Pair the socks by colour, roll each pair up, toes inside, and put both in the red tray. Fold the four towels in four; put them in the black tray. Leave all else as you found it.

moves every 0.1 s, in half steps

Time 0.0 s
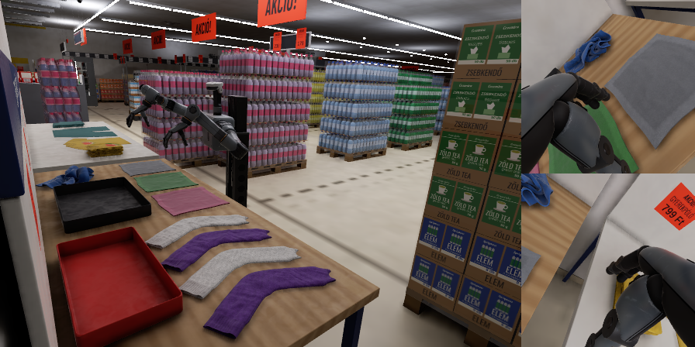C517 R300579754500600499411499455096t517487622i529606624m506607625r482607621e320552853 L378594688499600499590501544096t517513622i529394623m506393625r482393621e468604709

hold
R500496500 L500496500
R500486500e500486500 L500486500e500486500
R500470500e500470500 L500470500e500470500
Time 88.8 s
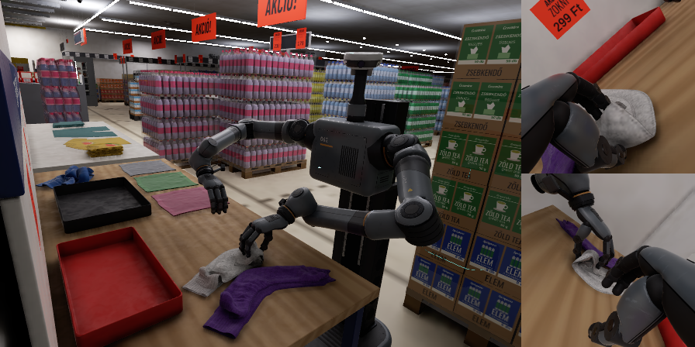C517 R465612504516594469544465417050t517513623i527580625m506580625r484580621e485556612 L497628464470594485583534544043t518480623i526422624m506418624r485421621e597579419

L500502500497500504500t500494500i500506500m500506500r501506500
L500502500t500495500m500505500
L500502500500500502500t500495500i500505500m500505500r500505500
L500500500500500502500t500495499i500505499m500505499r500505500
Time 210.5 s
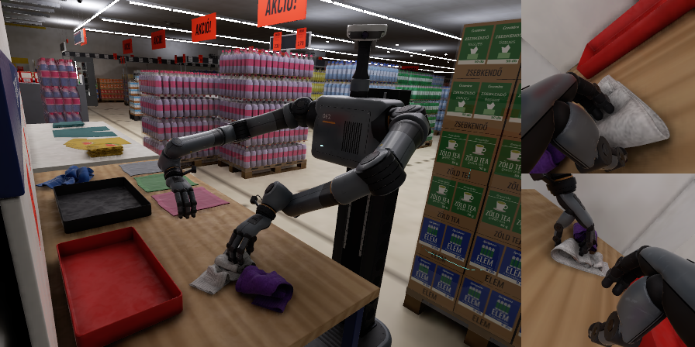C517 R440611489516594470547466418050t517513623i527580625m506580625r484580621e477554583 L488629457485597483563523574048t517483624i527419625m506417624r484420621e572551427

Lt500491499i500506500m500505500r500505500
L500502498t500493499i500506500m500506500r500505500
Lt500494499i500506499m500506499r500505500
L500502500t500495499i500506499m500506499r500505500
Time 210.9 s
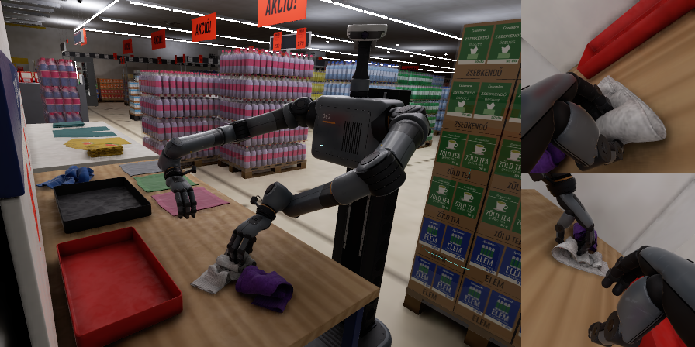C517 R440611489516594470547466418050t517513623i527580625m506580625r484580621e477554583 L488629456485597482563523574034t517474622i526425624m506423624r485426621e573552427

L500502500498500500500t500495499i500506499m500505499r500505500
L500502500498500502500t500496500m500504500r500504500
Li500504500m500504500r500503500
L500502500t500496500i500504500m500504500r500503500
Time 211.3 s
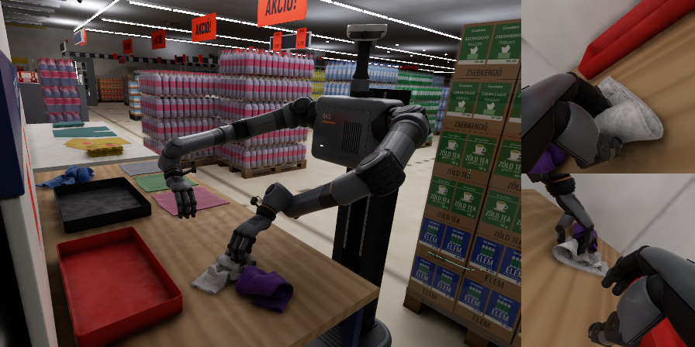C517 R440611489516594470547466418050t517513623i527580625m506580625r484580621e477554584 L488629456484597481562525574027t517471622i526429624m506427624r485430621e572552428

Li500504500m500504500r500503500
L498502500500500502500t500495499i500505499m500504500r500504500
Lm500504500
L500502500498500500500t500496499i500504499r500503500
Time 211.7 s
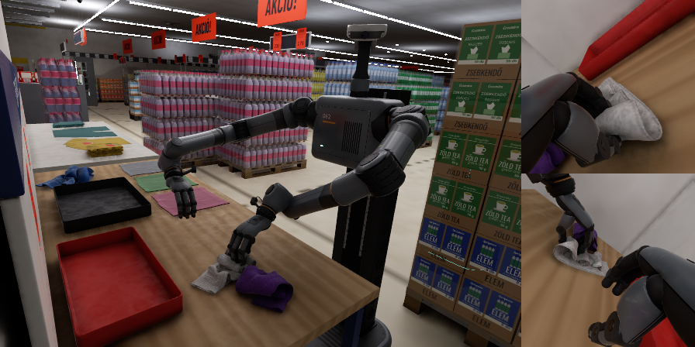C517 R440611489516594470547466418050t517513623i527580625m506580625r484580621e477554583 L487629456483597480562526574020t517468622i525432624m506430624r486434621e572552428

L500502500498500500500i500504500m500503500
Lt500497500r500502500
Lt500496500m500503500r500502500
Li500504499r500502500
Lt500495499i500505499m500504499r500503500
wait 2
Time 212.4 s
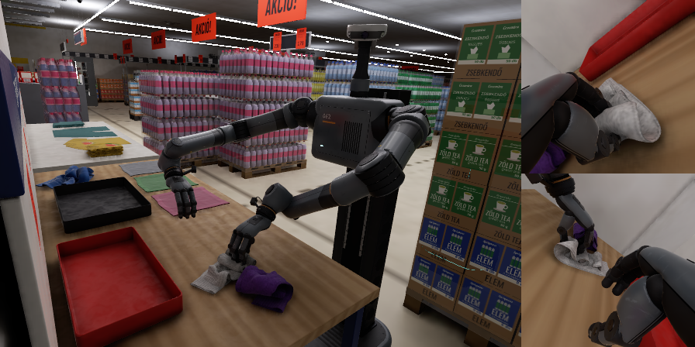C517 R440611489516594470547466418050t517513623i527580625m506580625r484580621e477554583 L487629456483596480562527574014t517465622i525435624m506434624r486438621e572552428

Lt500496499i500504499m500503500r500502500
hold
Li500505499
L502502500t500496499m500503499
L500496498507500493500
L498492498517500485500t500495499r500502500
L498488498522500482500
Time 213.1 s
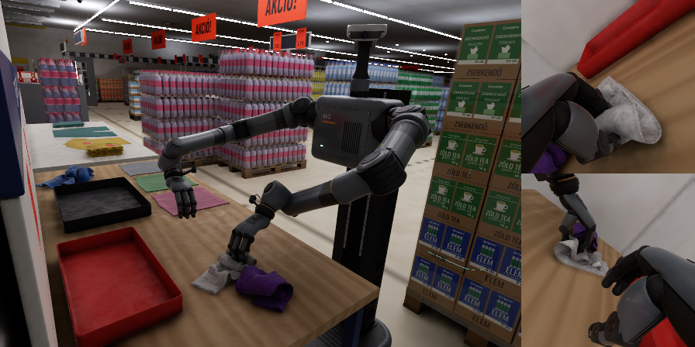C517 R440611489516594470547466418050t517513623i527580625m506580625r484580621e477554583 L487628456488598485563519575012t517465622i525436624m506435624r486439621e573551427

L497486495520500484500i500504499m500503500
L496484497520500484500
L496484497520498482500r500501500
L496484497520498482500t501495498i500504499m500502499
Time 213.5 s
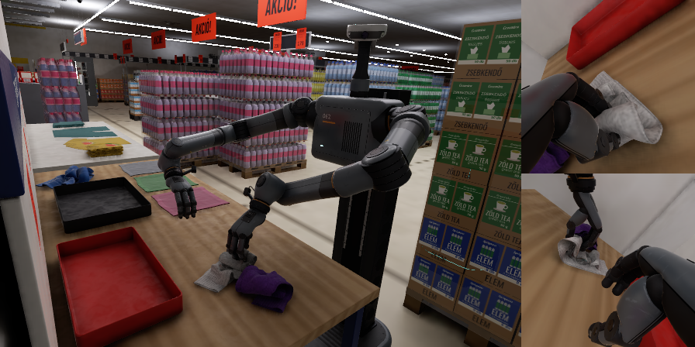C517 R440611489516594470547466418050t517513623i527580625m506580625r484580621e477554583 L487625456501600501564499577010t517464622i525438624m506437624r486440621e574547425

L497484495522498482500r500501500
L497484493522498482500
L497482493522498482500t500495499m500502500
L495480495522498482500
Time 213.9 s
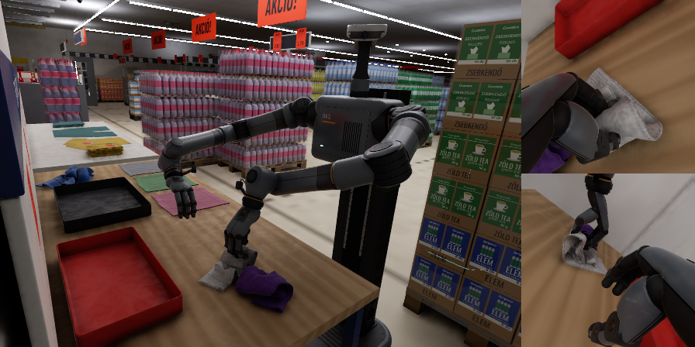C517 R440611489516594470547466418050t517513623i527580625m506580625r484580621e477554584 L487622455514597518561477576010t517464622i525438624m506437624r486441621e574544424

L495480495522498482500
L495482495524498483500i500504499r500501500
L495486493524498481500m500502499e487488503
L494490491522498480500
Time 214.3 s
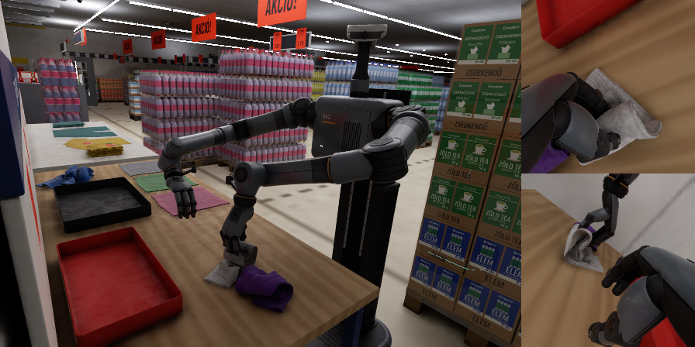C517 R440611489516594470547466418050t517513623i527580625m506580625r484580621e477555584 L487618455527590535555456570009t517464622i525439624m506437624r486441621e572542425

L494492491522498482500t501494498
L494496491524498481500
L496502491527498479500
L494504491526496481500
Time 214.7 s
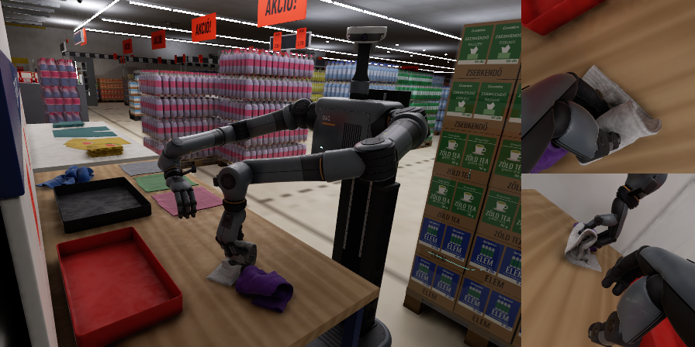C517 R440611489516594470547466418050t517513623i527580625m506580625r484580621e477555584 L486617453539576551546436561009t517464622i525439624m506438624r486441621e567544428

L494506491524496481500
L494506491519498486500
L494506491512498490500
L496506491505496495500
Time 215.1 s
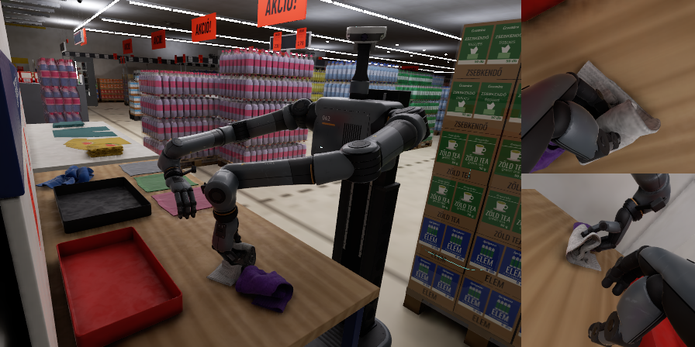C517 R440611489516594470547466418050t517513623i527580625m506580625r484580621e477555584 L484618452546563563537422551009t517464622i525439624m506438624r486441621e561546435

L494506491
L494510489500498500500
L492514488500498500500
L490516488500498500500
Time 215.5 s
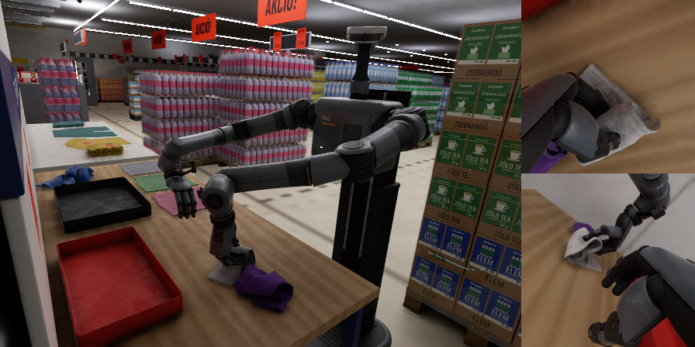C517 R440611489516594470547466418050t517513623i527580625m506580625r484580621e477555584 L483620449545562564535421551009t517463622i525439624m506438624r486441621e559548438

L491518486
L491518486500498500500
L493518486
L496512491
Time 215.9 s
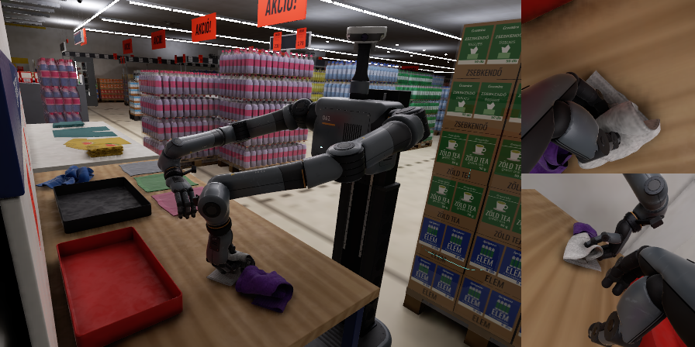C517 R440611489516594470547466418050t517513623i527580625m506580625r484580621e477555584 L481624446544561565535421551009t517463622i525439624m506438624r486442621e555550444

hold
L500500500
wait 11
L500500500
hold
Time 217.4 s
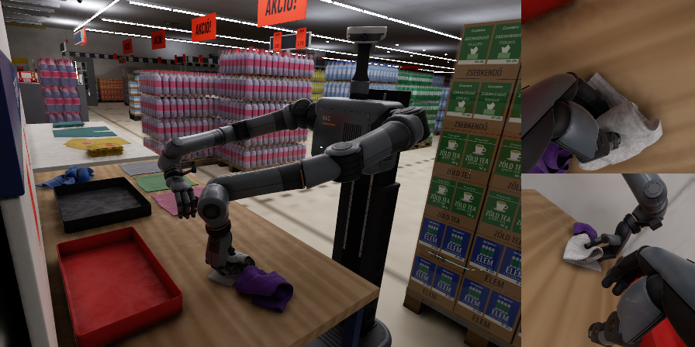C517 R440611489516594470547466418050t517513623i527580625m506580625r484580621e477555584 L481624446544562565535421551009t517463622i525439624m506438624r486442621e554550445

hold
hold
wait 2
L498500500493500505500
L498500498486500509500
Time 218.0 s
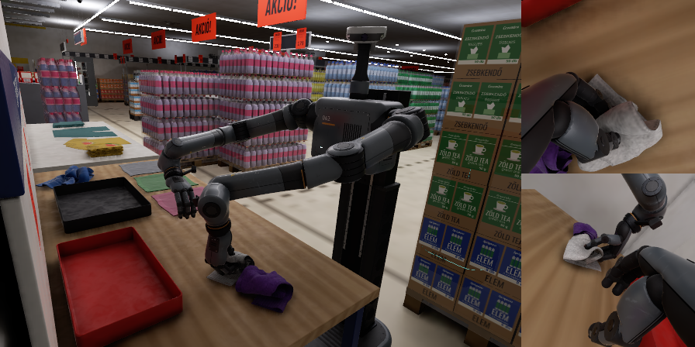C517 R440611489516594470547466418050t517513623i527580625m506580625r484580621e477555584 L480624446543565563537424554009t517463622i525439624m506438624r486442621e555550443

L501500496483500513500
L500500498481500512500e528486463
L500500500481500512500
L498500500481500514500
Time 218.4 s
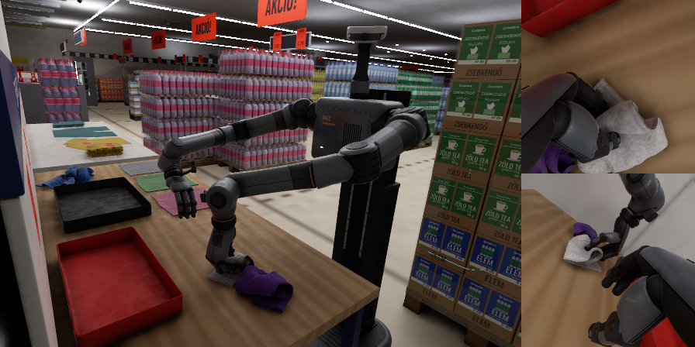C517 R440611489516594470547466418050t517513623i527580625m506580625r484580621e477555584 L480625445536577552543437564009t517463622i525439624m506438624r486442621e561547435

L500502498476500516500
L500502498474500519500
L500504500471500521500t500498500i500503500r500499500
L502506502471500521500t500504501i500500501m500499501r500496500
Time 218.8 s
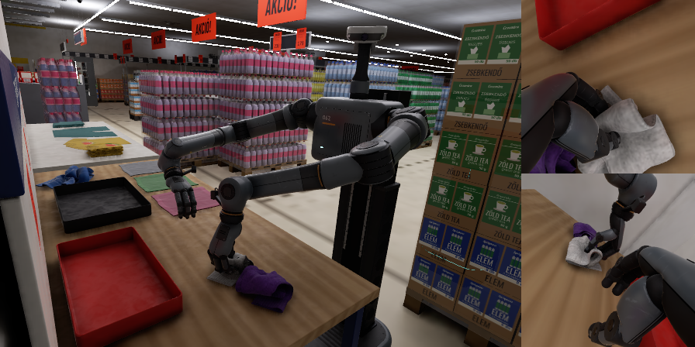C517 R440611489516594470547466418050t517513623i527580625m506580625r484580621e477555584 L479626444524591535551458575009t517464622i525438624m506438624r486441621e567546429

L500504502476500517500t499507502i500498501m500498501r499494500
L498504500481500512500t500508501i500497500m500497500r499494500e507492493
L496504497488500508500t500508501i500495500m500497500r500495500
L497502493493500505500t500505500i500498500m500499500r500498500
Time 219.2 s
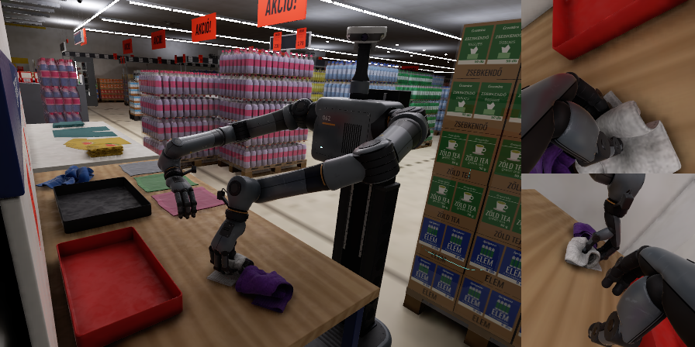C517 R440611489516594470547466418050t517513623i527580625m506580625r484580621e477555584 L478627444515596523554472579021t517473624i525435624m506434624r486434621e568544428

L497500493495500503500t500506500i500496500m500497500r500497500
L497500495i500497500m500498500
L497500495498500502500t500506500i501494500m500496500r500496500
L497500495i500497500
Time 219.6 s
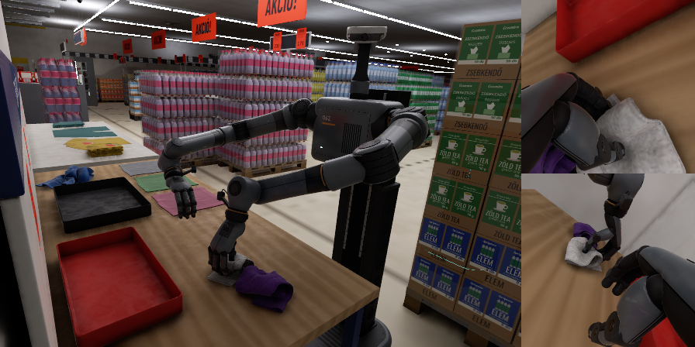C517 R440611489516594470547466418050t517513623i527580625m506580625r484580621e477555584 L478627442514597521555475580031t517478624i526431625m506431625r485431621e568545428

L497500495t500505499i500496500m500496500r500496500
L497500495498500502500t500504499m500497500
L498500498497500504500t500505499i500497500m500496500r500496500
L500498500495500503500t500504500i500497500m500496500r500496500
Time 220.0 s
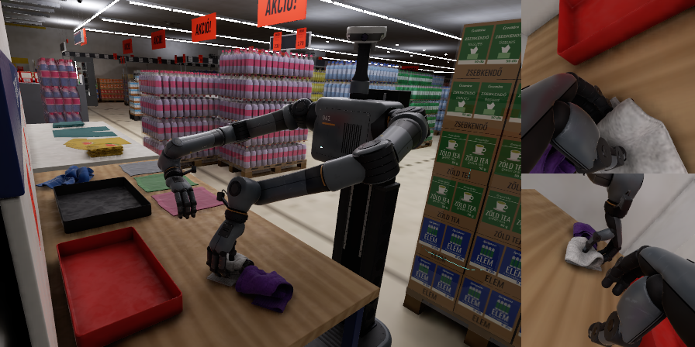C517 R440611489516594470547466418050t517513623i527580625m506580625r484580621e477555584 L477627442513597519555477580040t517483623i526427625m506427625r485427621e569545428

L502492500493500505500t500505500i500496500m500496500r500496499
L503484505491500506500t500504500i500496500m500496500r500496499
L505472507488500510500t500503500i500495500m500496500r500496500
L506460509483500511500t500500501r500496500
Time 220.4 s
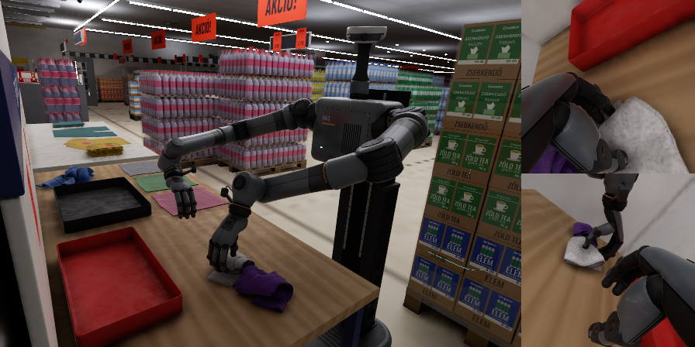C517 R440611489516594470547466418050t517513623i527580625m506580625r484580621e477555584 L478622442507599511556487582049t517488623i526422625m506422625r485422621e570543426

L510454512481500512500t500501501i500495500m500495500r500495500
L509454514481500512500e506476491
L506470509488500508500
hold
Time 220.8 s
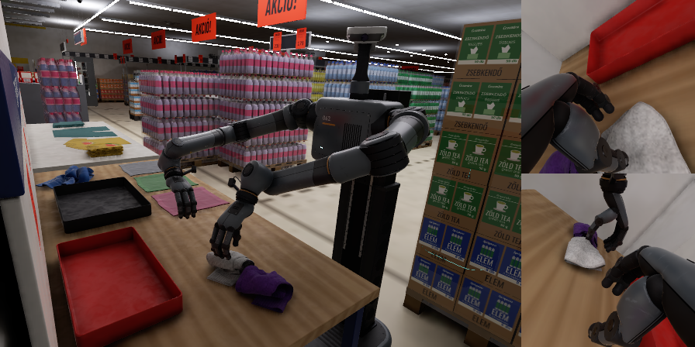C517 R440611489516594470547466418050t517513623i527580625m506580625r484580621e477555584 L479614444499600500556501583054t516488624i527418625m506418625r484418621e571539424

hold
hold
hold
hold
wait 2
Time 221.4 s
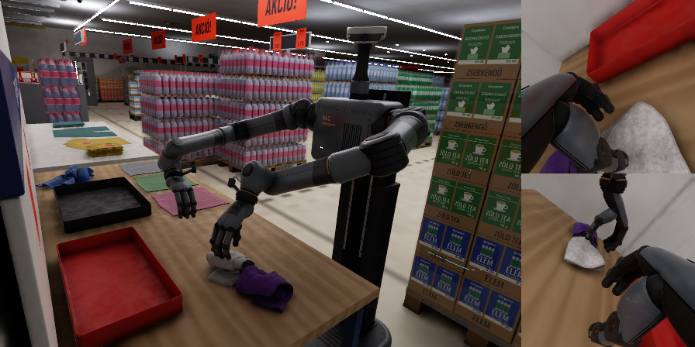C517 R440611489516594470547466418050t517513623i527580625m506580625r484580621e477555584 L479615444500600500556500583054t516488624i527418625m506418625r484418621e571539424

L491506494507496495500t500499500i500501500m500501500r500501500
L484512489514492491500t500498500i500502500m500502500r500502500
L484516489517492489500t501495500m500501500
L486516491514494491500t500498500i500502500m500502500r500502500
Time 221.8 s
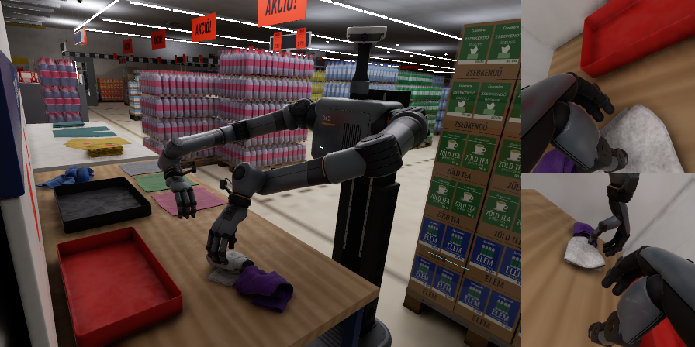C517 R440611489516594470547466418050t517513623i527580625m506580625r484580621e477555584 L476617442506599510552488585050t517486624i527420625m506419625r484420621e569540426

L489516494511496494500t500497500i500502500
L493516494507496497500t500494500i500504500m500503500
L498518498502498498500t500501500i500501500m500501500
L500518500t500502500
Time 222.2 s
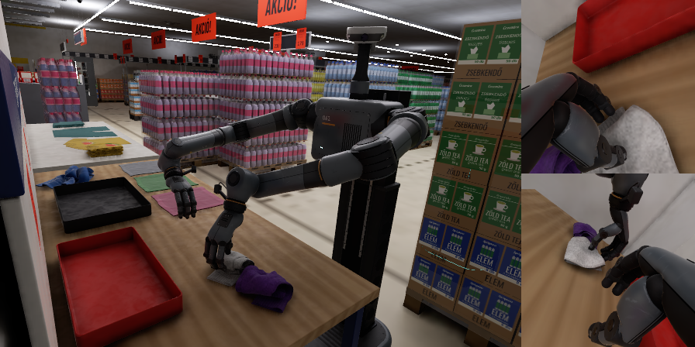C517 R440611489516594470547466418050t517513623i527580625m506580625r484580621e477555584 L475621442508599515550483585045t517483624i526422625m506421625r484420621e567543428

L500520500
L500522500i500499500
L502524500e499506504
L502522500
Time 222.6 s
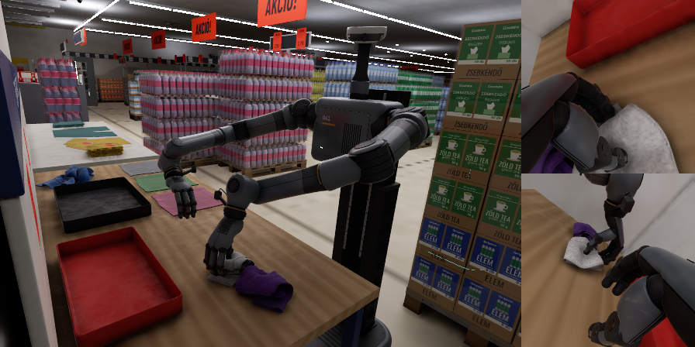C517 R440611489516594470547466418050t517513623i527580625m506580625r484580621e477555584 L475626442508599514550483585048t517485624i526421625m506421625r484420621e567545429

L500514500
hold
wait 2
Lt500498500i500501500m500501500r500505500
L502502502t500494500i500503500m500502500r501507500
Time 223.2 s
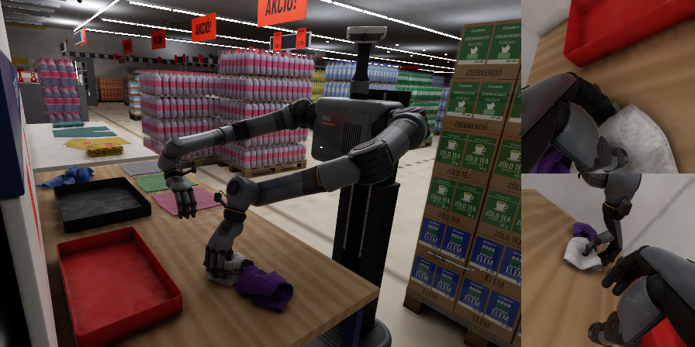C517 R440611489516594470547466418050t517513623i527580625m506580625r484580621e477555584 L475627442508599514550483585047t517485624i526421625m506421625r485421621e566546430

L503502505498500502500t500495500i500505500m500505500r500504500
L503502505t500495500i500505500m500505500r500505500
L504502503t500496500i500505500m500505500
L504502503t501498500i500501500m500501500r500505500
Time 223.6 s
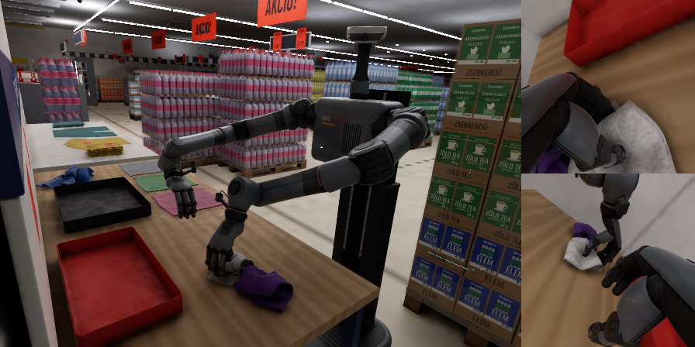C517 R440611489516594470547466418050t517513623i527580625m506580625r484580621e477555584 L476628443508599513550484585037t516480624i526427625m506427625r485428621e567546429

L502502502498500502500t501494499i500503500m500502500r500504500
L502502502t500496500i500504500m500505500r500504500
L504502503500500498500t500495500i500505500r500504500
L502502502505500497500i500505500m500505500r500505500
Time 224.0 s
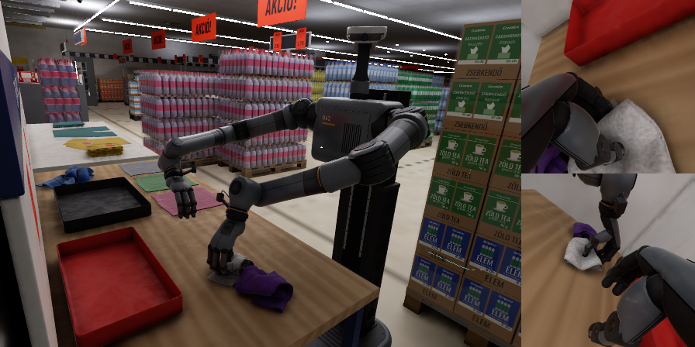C517 R440611489516594470547466418050t517513623i527580625m506580625r484580621e477555584 L476628443508599513550485585029t516477624i526431625m506431625r486433621e567546429

L500502502505500497500t500495500i500505500m500505500
L502504502505500497500t500495500i500505500m500505500r500505500
L502502502505500497500t500495500i500505500m500505500r500504500
L502502500507500497500t501494500i500505500m500506500r500505500
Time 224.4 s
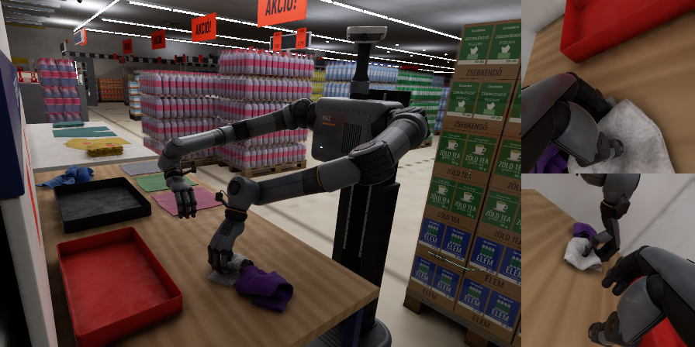C517 R440611489516594470547466418050t517513623i527580625m506580625r484580621e477555584 L476628444510598517549480585020t516473624i525436625m506436625r486438621e567546430

L502502500507500497500t501494500i500505500m500506500r500504500
L502502502505500497500t501493500i500505500
Lt500494499i500502499m500501499r500502500
Lt501491498i500504499m500503499r501506500
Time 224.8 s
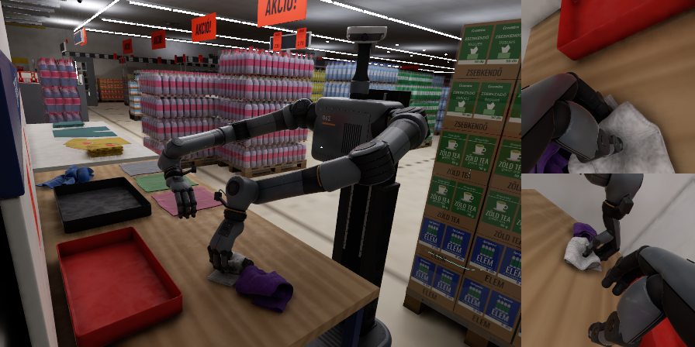C517 R440611489516594470547466418050t517513623i527580625m506580625r484580621e477555584 L477628444512597520549476584012t516470625i525441625m506441625r486442621e567546430

Lt501486496i499507498m500505498
Lt502484495i499509498m500506498
hold
hold
Lr500501500
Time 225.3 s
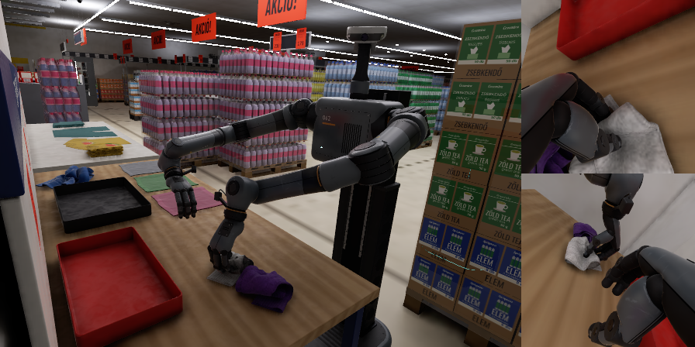C517 R440611489516594470547466418050t517513623i527580625m506580625r484580621e477555584 L477628444512597520549476584008t516467624i524443625m506443624r487447621e567546430

Li500506498
Lt501487496i500505498m500504499r500502500
Lt501488497
Lt501489497
Li500504499
Lt501490498m500503499
R503498507 L505496503t501491498i500503499
R505498515 L509486506498500502500t501492498
R506496520 L511478508495500503500t501493498i500503499
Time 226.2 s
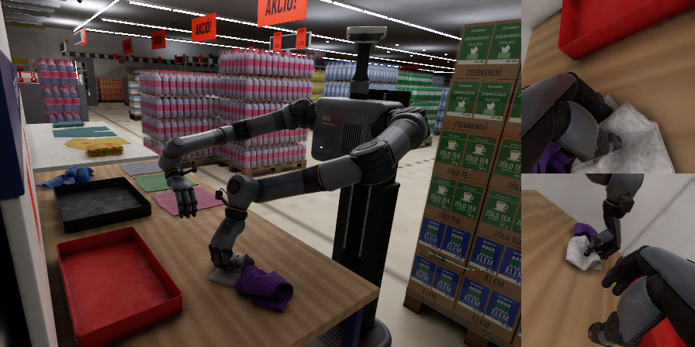C517 R441611491516594470547466418050t517513623i527580625m506580625r484580621e478555586 L477626445512597520549477584008t516467624i524443625m506443625r487448621e567545429

R508494522500502500500 L510474510495502503500t501494498i500503499
R507496524 L510470510495502503500i500502500m500502500
R507498524500502500500 L509466508493502505500t500494499e504476491
R507500526500504500500 L505464507493504505500i500503499m500502499r500501500
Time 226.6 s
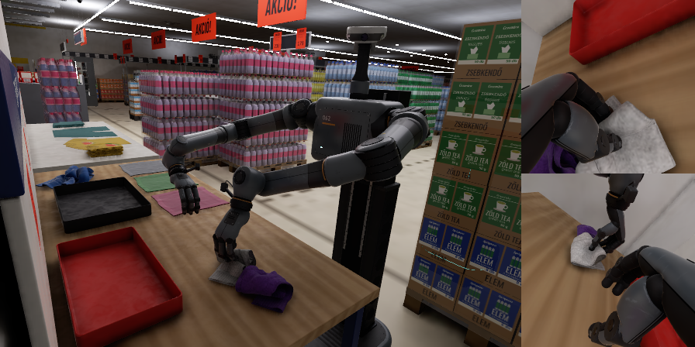C517 R442610496516594470545466418050t517513623i527580625m506580625r484580621e479554592 L479620447509598515551482584009t517468624i524442625m506443625r487449621e569542426

R507498526 L503464507493504503500
R506498528500502500500 L501460506491504504500
R504498529500502500500 L497456505491504506500
R506500532500504500500 L496450507490506508500t500495499
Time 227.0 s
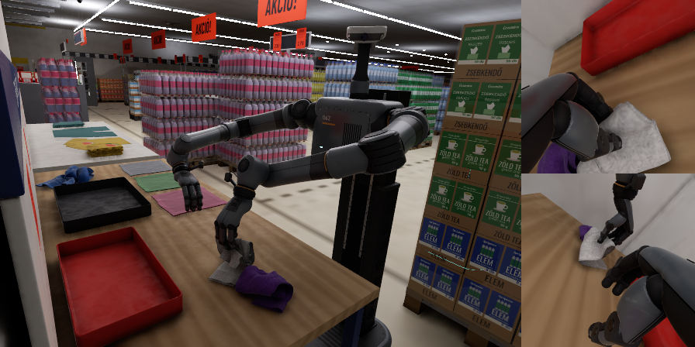C517 R443610502515594469544466417050t517513623i527580625m506580625r484580621e481552598 L480611448505599509554490584008t517468624i524442625m506443625r487449621e570538425

R507500534 L494444511488510508500i500502500
R507500536500504498500 L493444515486510509500e496468499
R505500536 L493444515486510509500
R502500531500504500500 L493448515488510510500
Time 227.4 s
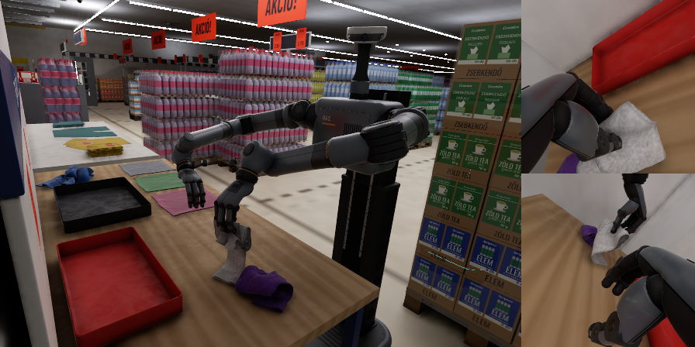C517 R444610510515594469541466415050t517513623i527580625m506580625r484580621e483550605 L478599450499600498560502580009t517468624i524442626m506443625r487449621e570531424

R503500527e510482522 L491452514490510508500r500501500
R501500523500502500500 L489458512491510506500
R502500521 L488462510491510506500
R500500518500502500500 L484466507493510507500
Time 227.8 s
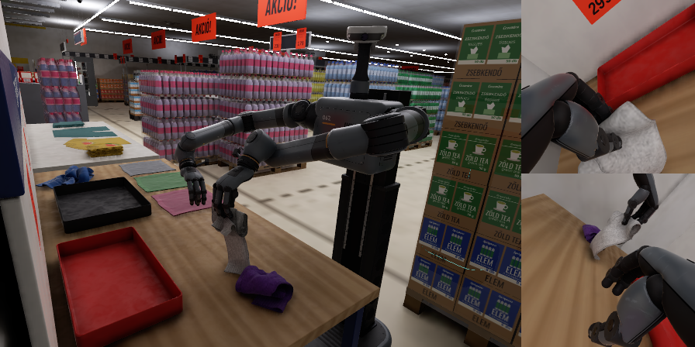C517 R445610515514594469539466415050t517513623i527580625m506580625r484580621e485547609 L475590453492599491566512574009t517468624i524442626m506443625r487450622e570527424

R498500518500502500500 L479464504494510507500
R500500518500502500500 L474466499494512507500
R501500516500502500500 L470468496494512507500
R501500515 L466470495494510507500e493482507
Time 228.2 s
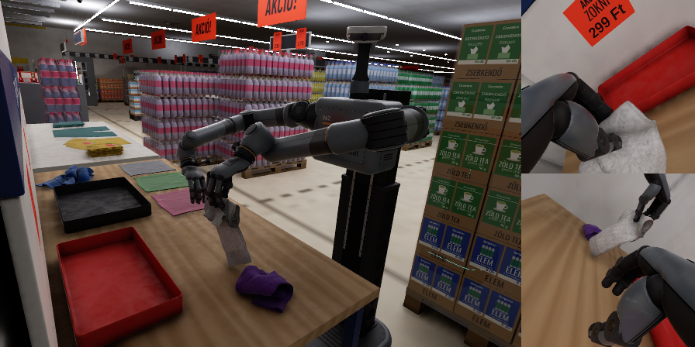C517 R445610519513594468538466414050t517513623i527580625m506580625r484580621e486546611 L470582453486598487571518568009t517468624i524442626m506443625r487450621e569525425

R499500514500502500500 L462472494495510505500
R497498514 L461474492495512505500
R498500512 L458474487495512505500
R498500508 L456478485497510505500
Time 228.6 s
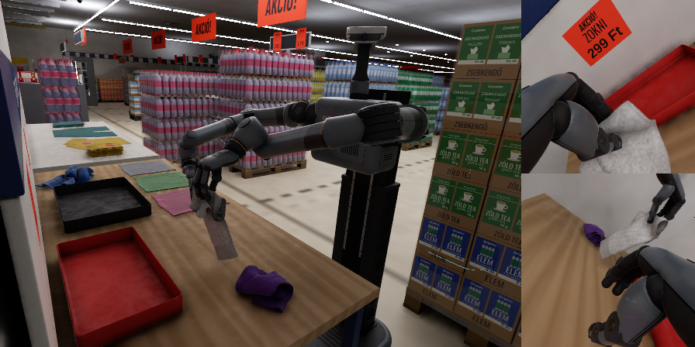C517 R444610522513594468537466414050t517513623i527580625m506580625r484580621e487545613 L461576451482597485576524561009t517468624i524442626m506443625r487450621e567522427

R499500506500502498500 L456482487497510505500
L467488491499508504500
L486494497500504502500
hold
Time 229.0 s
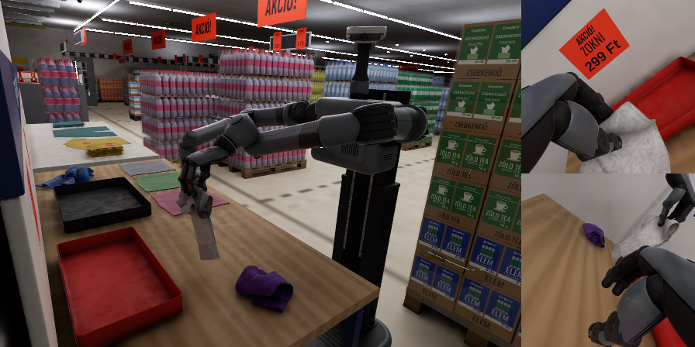C517 R444610523513594468536466413050t517513623i527580625m506580625r484580621e487545613 L454574449479597485578526557009t517467624i524442626m506443625r487450621e565523429

hold
hold
hold
hold
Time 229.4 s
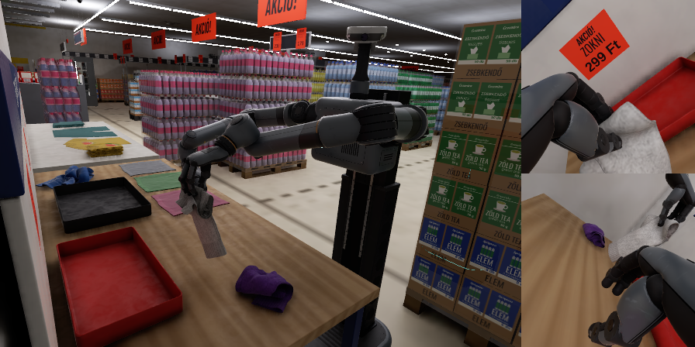C517 R444610523513594468536466413050t517513623i527580625m506580625r484580621e487545613 L454574449478596485578526556009t517467624i524442626m506443625r487450621e565523429

hold
hold
hold
hold
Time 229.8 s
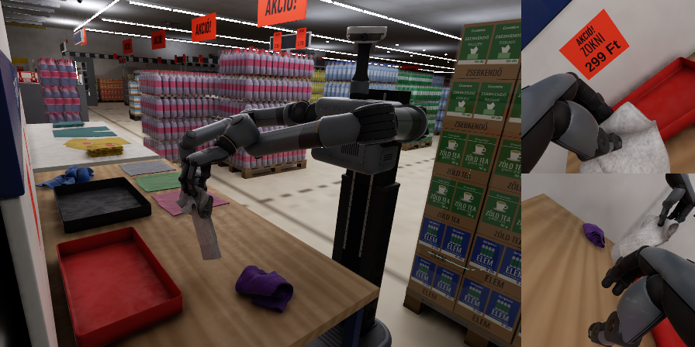C517 R444610523513594468536466413050t517513623i527580625m506580625r484580621e487545613 L454574449478596485578527556009t517467624i524442626m506443625r487450621e565523429

hold
hold
hold
hold
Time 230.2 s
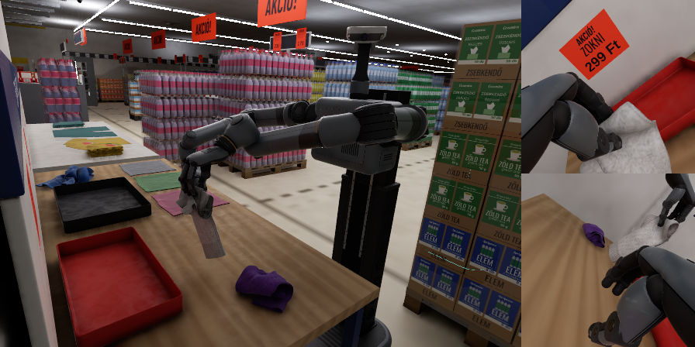C517 R444610523513594468536466413050t517513623i527580625m506580625r484580621e487545613 L454574449478596485578526556009t517467624i524442626m506443625r487450621e565523429

hold
L487500483500502502500
L476502468497504504500e498502502
L478504469497504504500e498502502
